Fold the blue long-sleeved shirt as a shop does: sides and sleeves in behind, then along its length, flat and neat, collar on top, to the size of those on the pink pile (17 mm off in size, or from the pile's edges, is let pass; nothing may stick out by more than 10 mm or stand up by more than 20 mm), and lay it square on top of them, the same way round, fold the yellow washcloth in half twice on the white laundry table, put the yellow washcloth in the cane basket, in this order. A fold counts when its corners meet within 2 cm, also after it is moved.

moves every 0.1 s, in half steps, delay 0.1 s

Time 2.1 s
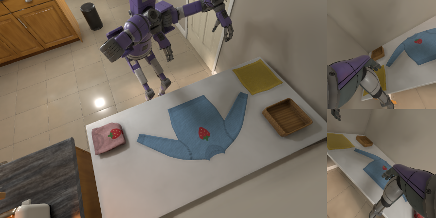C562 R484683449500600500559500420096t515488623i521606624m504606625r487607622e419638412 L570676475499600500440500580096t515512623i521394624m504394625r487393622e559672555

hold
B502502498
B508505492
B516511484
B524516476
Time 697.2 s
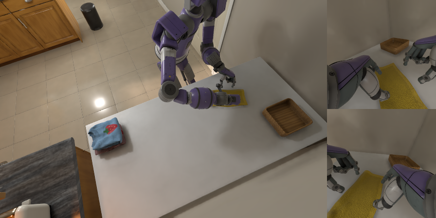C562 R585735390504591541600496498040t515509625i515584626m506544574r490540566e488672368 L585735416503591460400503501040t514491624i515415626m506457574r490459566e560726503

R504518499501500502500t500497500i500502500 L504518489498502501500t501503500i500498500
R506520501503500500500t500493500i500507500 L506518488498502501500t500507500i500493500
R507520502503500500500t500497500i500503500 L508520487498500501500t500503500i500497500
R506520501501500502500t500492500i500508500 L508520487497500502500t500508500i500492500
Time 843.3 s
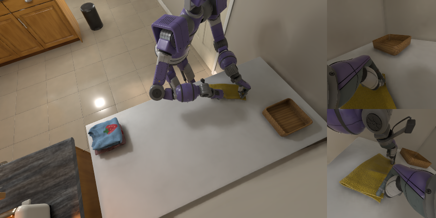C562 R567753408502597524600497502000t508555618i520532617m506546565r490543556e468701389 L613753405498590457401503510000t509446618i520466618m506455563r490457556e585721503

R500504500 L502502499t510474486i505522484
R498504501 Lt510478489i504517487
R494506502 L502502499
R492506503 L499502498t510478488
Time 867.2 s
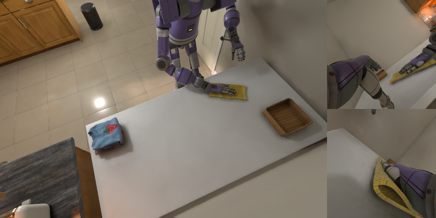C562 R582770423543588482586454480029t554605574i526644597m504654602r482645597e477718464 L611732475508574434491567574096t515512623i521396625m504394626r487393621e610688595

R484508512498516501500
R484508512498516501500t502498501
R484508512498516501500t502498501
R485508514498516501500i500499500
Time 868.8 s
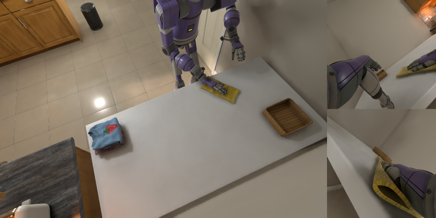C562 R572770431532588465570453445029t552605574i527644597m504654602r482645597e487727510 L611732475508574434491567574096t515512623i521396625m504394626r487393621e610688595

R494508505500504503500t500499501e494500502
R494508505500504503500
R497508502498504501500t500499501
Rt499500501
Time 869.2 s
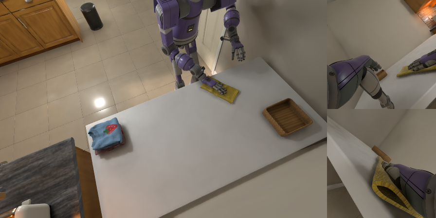C562 R571770431530588464568454443029t551605574i527644597m504654602r482645597e487726511 L611732475508574434491567574096t515512623i521396625m504394626r487393621e610688595

R498508501498500501500
Ri500499501
Rt500499501
Rt500499501
hold
Rt499500501
Rt501500501
Rt499500501
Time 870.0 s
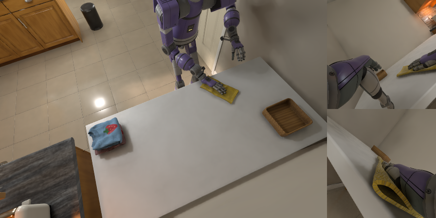C562 R571770431531588464568453443028t551605575i527643597m504654602r482645597e486726511 L611732475508574434491567574096t515512623i521396625m504394626r487393621e610688595

Rt501499500
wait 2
Rt500500501
Rt499500501i500500499
hold
Rt501499501
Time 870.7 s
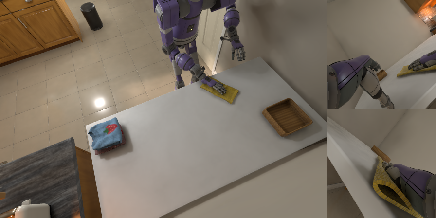C562 R571770431530588464568453444028t549606574i527643596m504654602r482645597e486726511 L611732475508574434491567574096t515512623i521396625m504394626r487393621e610688595

Ri500500501
hold
hold
hold
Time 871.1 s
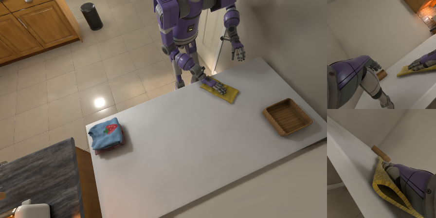C562 R571770431530588464568454444029t551605574i527644597m504654602r482645597e487726511 L611732475508574434491567574096t515512623i521396625m504394626r487393621e610688595

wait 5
Ri500499500
hold
hold
hold
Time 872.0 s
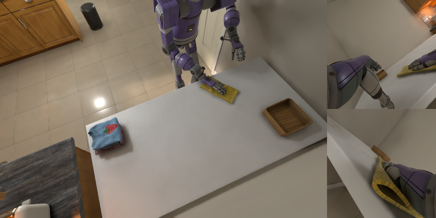C562 R571770431530588464568454444028t551605574i527643596m504654602r482645597e487726511 L611732475508574434491567574096t515512623i521396625m504394626r487393621e610688595

hold
hold
Ri500500501
hold
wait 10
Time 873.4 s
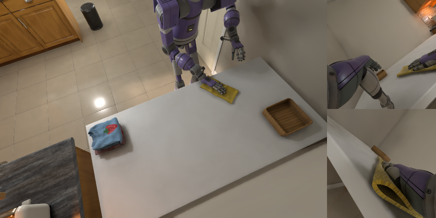C562 R571770431530588464568453443029t551605574i527644597m504654602r482645597e487726511 L611732475508574434491567574096t515512623i521396625m504394626r487393621e610688595

hold
hold
Ri500499500
R500508503
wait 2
Ri500500501
hold
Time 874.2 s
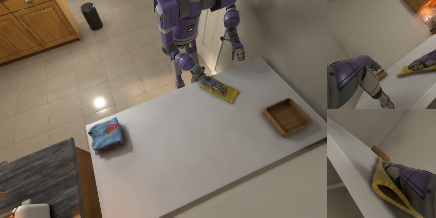C562 R571770431531588464568453443028t550605574i527643596m504654602r482645597e486726511 L611732475508574434491567574096t515512623i521396625m504394626r487393621e610688595

hold
hold
hold
Rt501500500
hold
hold
hold
Rt501499501
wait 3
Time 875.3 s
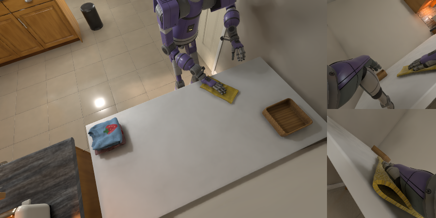C562 R571770431530588464568454444028t551605574i527643597m504654602r482645597e486726511 L611732475508574434491567574096t515512623i521396625m504394626r487393621e610688595

hold
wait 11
Re492502493
Rt500499502i500499500e479502479
Re468502464
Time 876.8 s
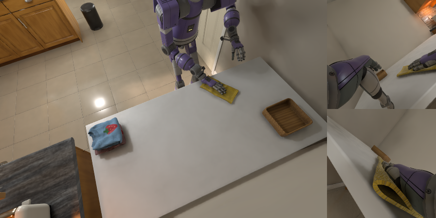C562 R571770431530588464568453443028t551605574i527643597m504654602r482645597e484727509 L611732475508574434491567574096t515512623i521396625m504394626r487393621e610688595

Re465502461
Re467502457
Re468498454
Rt501499501i500500501e468496449
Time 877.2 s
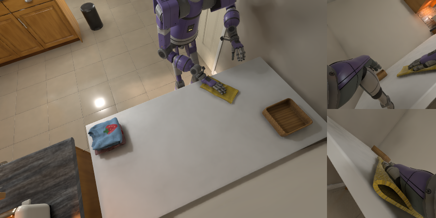C562 R571770431531588464568453443028t550605575i527643596m504654602r482645597e477727500 L611732475508574434491567574096t515512623i521396625m504394626r487393621e610688595

Rt501499500e470494445
Re471490439
Re474486437
Rt500500501e478484431
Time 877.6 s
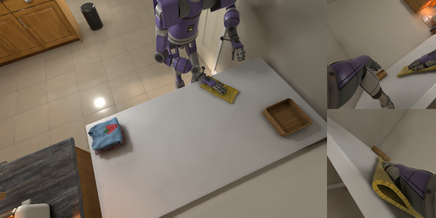C562 R572770431531588464568453443029t550605574i527643597m504654602r482645597e471725487 L611732475508574434491567574096t515512623i521396625m504394626r487393621e610688595

Rt499501500e481480429
Rt500500501e487476427
Rt502499500e494470426
Re500466424
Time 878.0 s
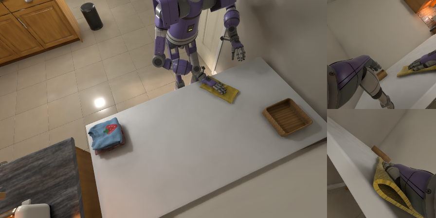C562 R572770431531588464568453443028t550606574i527643597m504654602r482645597e468719472 L611732475508574434491567574096t515512623i521396625m504394626r487393621e610688595

Re507464424
Rt501499501e513462428
Rt500500501e519460430
Re526458435
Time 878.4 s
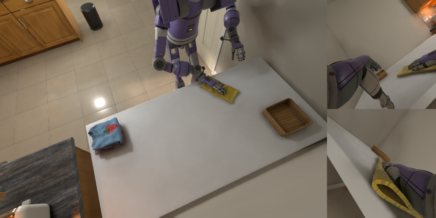C562 R572770431531588464568453443028t550605574i527643597m504654602r482645597e470711456 L611732475508574434491567574096t515512623i521396625m504394626r487393621e610688595

Rt501499501e533454437
Re540452440
Re531466459
hold
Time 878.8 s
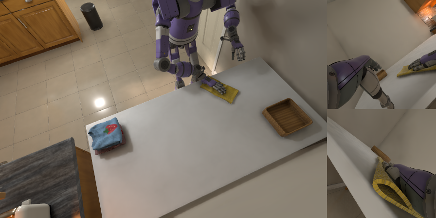C562 R571770431531588464568453444028t550605574i527643597m504654602r482645597e476702444 L611732475508574434491567574096t515512623i521396625m504394626r487393621e610688595

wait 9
Rt501500500
hold
hold
R496508501498504501500
R494508505500508503500t501499501
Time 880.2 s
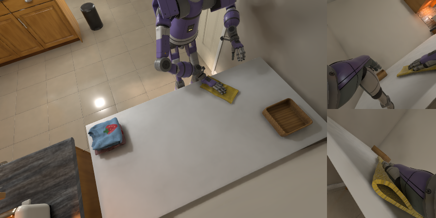C562 R571770431530588464568453443028t551606574i527643597m504654602r482645597e477702444 L611732475508574434491567574096t515512623i521396625m504394626r487393621e610688595

R490506507500510503500
R489508508498512501500
R489508508498514501500
R487508510498514501500
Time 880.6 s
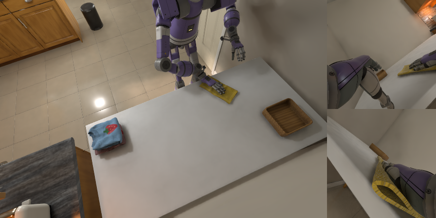C562 R570770432527588462563454438028t551605574i527643597m504654602r482645597e477704446 L611732475508574434491567574096t515512623i521396625m504394626r487393621e610688595

R487508510498514501500
R486508511500514503500
R487508512500516503500
R487508512498516501500e510512513
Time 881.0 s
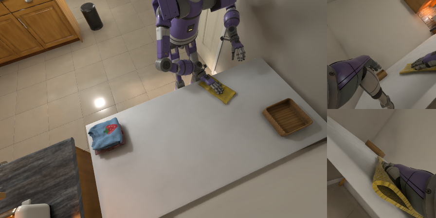C562 R567770434522589459556454431028t551605574i527643597m504654602r482645597e478707449 L611732475508574434491567574096t515512623i521396625m504394626r487393621e610688595

R486508511498516501500
R487508510500516503500
R487508510500516503500
R486508511498514501500
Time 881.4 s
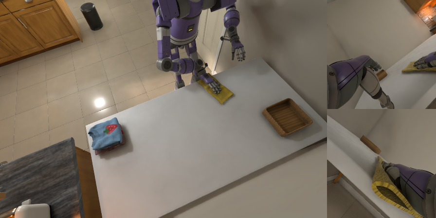C562 R565770436517589457548454425028t551605574i527644597m504654602r482645597e479709451 L611732475508574434491567574096t515512623i521396625m504394626r487393621e610688595

R487508510498514501500
R487508510500514503500
R489508508500514503500
R489508508500512503500t500499502
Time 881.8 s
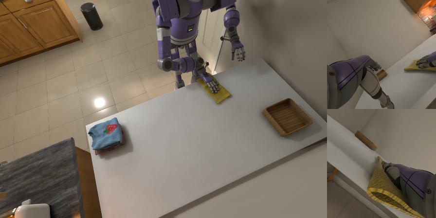C562 R563770438513589455540454420028t551605574i527644597m504654602r482645597e481712454 L611732475508574434491567574096t515512623i521396625m504394626r487393621e610688595

R489508508500510503500
R490508507498510501500
R492508503
Rt500499501
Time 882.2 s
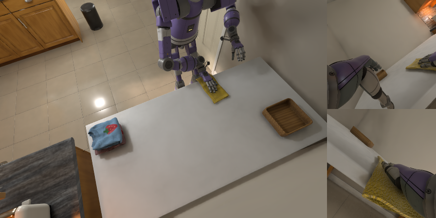C562 R561770439510588454533454418029t551605574i527644597m504654602r482645597e481713457 L611732475508574434491567574096t515512623i521396625m504394626r487393621e610688595

hold
hold
hold
Rt499500501
hold
Rt500500501
Rt501499501
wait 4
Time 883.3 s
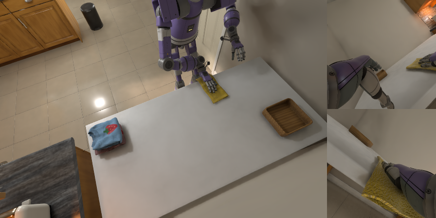C562 R561770439510588454533454418028t550605574i527643597m504654602r482645597e481713457 L611732475508574434491567574096t515512623i521396625m504394626r487393621e610688595

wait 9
Rt500499500i499499501
hold
Rt500500501
Rt502500501
Ri500499501
hold
hold
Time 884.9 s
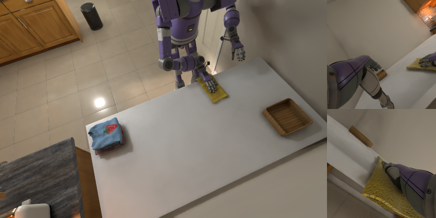C562 R561770439509588454533454418028t552606574i526643597m504654602r482645597e481713457 L611732475508574434491567574096t515512623i521396625m504394626r487393621e610688595

Rt501499501i501500501
hold
Rt502498501
hold
hold
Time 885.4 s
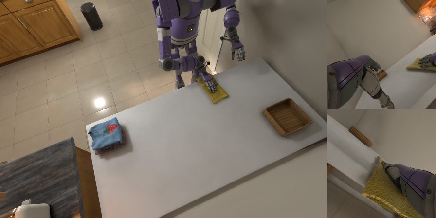C562 R561770439509588454533454418029t552605574i527644597m504654602r482645597e481713457 L611732475508574434491567574096t515512623i521396625m504394626r487393621e610688595

Ri500499500
Rt501499501
Rt500500501i500500499
Rt499500501i500499500
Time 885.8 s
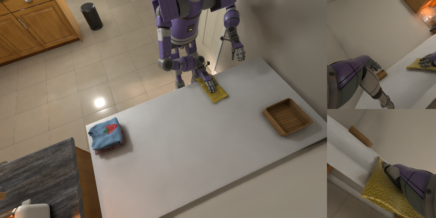C562 R561770439510588454533453418028t551605574i527642599m504654602r482645597e481713457 L611732475508574434491567574096t515512623i521396625m504394626r487393621e610688595

Ri500499499
Ri500500499
Ri500500498
Rt500499500i500500497
Ri501501496
Ri501503492
hold
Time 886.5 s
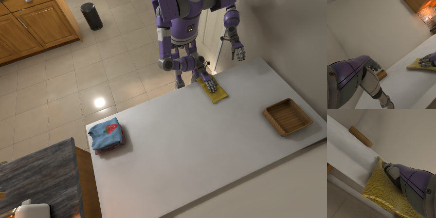C562 R561770439510588454533454418028t550605574i527643596m504654602r482645597e481713457 L611732475508574434491567574096t515512623i521396625m504394626r487393621e610688595

Ri500503497
Ri500499504
Ri499498506
hold
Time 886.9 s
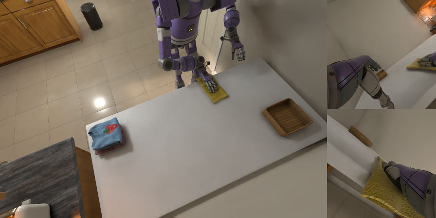C562 R561770439510588454533454418030t550605574i527646593m504654602r482645597e481713457 L611732475508574434491567574096t515512623i521396625m504394626r487393621e610688595

Ri500498503
hold
hold
Rt501500501
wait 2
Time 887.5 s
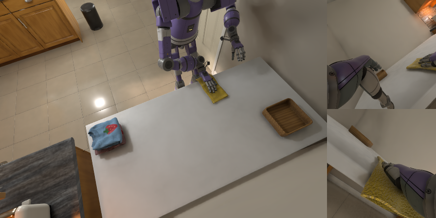C562 R561770439510588454533454418029t551605574i527644597m504654602r482645597e481713457 L611732475508574434491567574096t515512623i521396625m504394626r487393621e610688595

Rt501499501
Rt500499501
hold
Rt500500501
Rt499500501
Rt500500501i499499501
Rt501499501
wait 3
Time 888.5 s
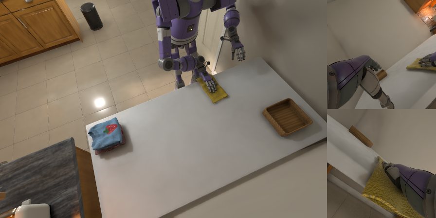C562 R561770439510588454533454418028t551605574i527644597m504654602r482645597e481713457 L611732475508574434491567574096t515512623i521396625m504394626r487393621e610688595

hold
hold
Ri500499501
hold
hold
hold
hold
Ri501500500
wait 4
R497494500i500499501 L493502500494500499500t500498501i500499500m500501500r500502500e492504503
R497480502 L482506503492502499500t500497501i500501501m500502500r500503500e482510503
R495472504 L476510505492502499500t500497501m500503500r500503500e502500499
R494470505t503500500i500501500 L474512505489504498500i500502501r500502500e526492491
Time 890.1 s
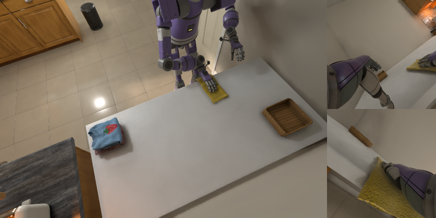C562 R561767440509589454533454418029t551605575i527643597m504654602r482645597e480713456 L609733476508572431492570571096t515510624i521397625m504396625r487396622e609689595

R490470507492494496500t504500500e486490488 L471514505486504498500m500499500r500503500e529494485
R485470514483488491500t504499499 L466516505484504499500t500490502i500503501m500502500r500505500e523500485
R477470520480486487500 L458518507484506499500t500498500i500501500r500502500e515508483
R473474528480484487500t495502500 L453520508483508501500t500496500i500503500m500507500r500505500e507518482
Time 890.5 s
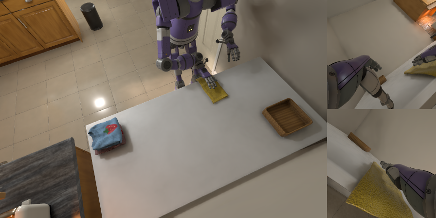C562 R557759442517583447536444425031t557603574i527644597m504654602r482645597e475711454 L601736477506562422495578562089t515503625i520400626m504398625r488400621e614689592

R469474531479484486500t498501500 L450524508480508500500t500499499i501506499m500505500r500505500
R464476535478484484500t494502500 L446526506480508500500t500496500i501505499m500506500r500505500
R465480537478484484500t502499500 L445528504480506500500t500496500m500505500r500505500
R465486537478484484500 L444528502480506500500t500495500i500506499m500505500r500505500e490540467
